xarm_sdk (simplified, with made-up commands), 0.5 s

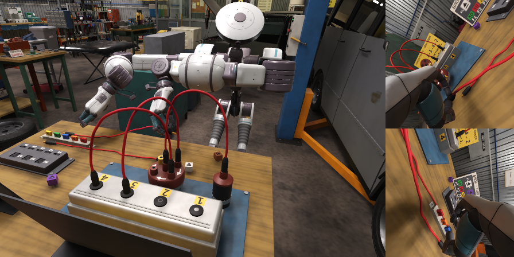R 732 -562 83, 7 -64 -77, 99 11 0, 14, tips 24 34 133, 26 83 136, 9 54 92. L 736 -166 111, 6 43 -90, -100 2 -6, 2, tips 23 -42 133, 30 -72 136, 9 -55 79. Base. Camera 1451 140 536, -85 -25 -47, -29 96 2
right.set_servo_cartesian([731.5, -562.1, 83.3, -180.0, 39.9, 96.4])
right.set_gripper_position(98)
right.move_thumb(24.1, 34.2, 133.4)
right.move_index(25.8, 82.5, 135.7)
right.move_middle(8.6, 53.9, 92.3)
left.set_servo_cartesian([735.5, -165.7, 110.6, -176.3, 25.2, -89.4])
left.set_gripper_position(12)
left.move_thumb(22.9, -41.6, 133.2)
left.move_index(30.3, -72.4, 136.4)
left.move_middle(8.8, -55.0, 78.8)
base.move(0.0, 0.0, 0.0)

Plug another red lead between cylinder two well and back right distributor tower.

right.set_servo_cartesian([725.7, -485.5, 75.8, -180.2, 40.3, 96.6])
right.move_thumb(24.8, 34.3, 133.5)
right.move_index(26.6, 82.7, 135.8)
left.set_servo_cartesian([708.6, -63.6, 166.3, -177.3, 4.7, -87.6])
left.set_gripper_position(0)
left.move_thumb(28.9, -58.6, 124.2)
left.move_index(30.8, -53.9, 124.8)
left.move_middle(8.8, -56.0, 78.7)
base.move(0.1, 0.1, 0.0)
